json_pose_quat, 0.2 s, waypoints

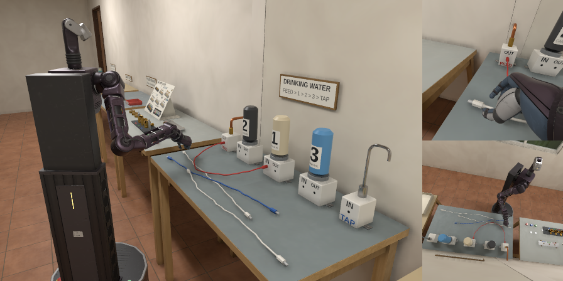R 224 -470 53, 49 19 -85, 37 -93 0, 13, tips 12 21 104, 13 57 105, 5 37 62, -9 34 56, -18 33 50. Base. Camera -1390 -686 636, 95 4 -32, 4 -100 -1
{"arm": {"position": [0.224, -0.470, 0.053], "rotation": [0.051, -0.944, -0.180, -0.270], "gripper": 0.013, "thumb": [0.012, 0.021, 0.104], "index": [0.013, 0.057, 0.105], "middle": [0.005, 0.037, 0.062], "ring": [-0.009, 0.034, 0.056], "little": [-0.018, 0.033, 0.050]}, "base": [0.000, 0.000, 0.000]}

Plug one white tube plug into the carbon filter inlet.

{"arm": {"position": [0.240, -0.469, 0.040], "rotation": [0.057, -0.940, -0.201, -0.269], "gripper": 0.014, "thumb": [0.013, 0.021, 0.104], "index": [0.012, 0.057, 0.105], "little": [-0.018, 0.033, 0.049]}}
